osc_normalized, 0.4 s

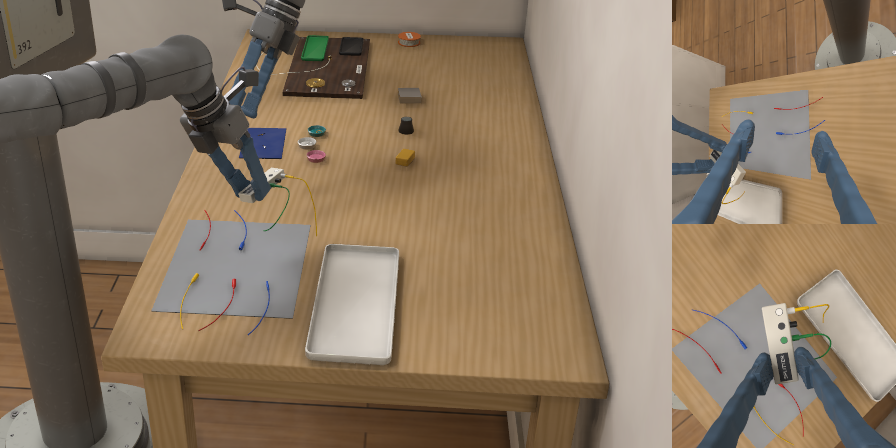R 547 -86 963, 26 29 -92, 95 -23 19, 26. L 451 77 1021, -23 -50 -83, -9 86 -50, 71. Camera 1165 -1257 1722, -31 79 -53, 93 37 0

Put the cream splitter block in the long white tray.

[0.212, 0.009, -0.098, 0.022, 0.106, -0.414, 1.00, 0.000, 0.000, 0.000, 0.000, 0.000, 0.000, -0.14]
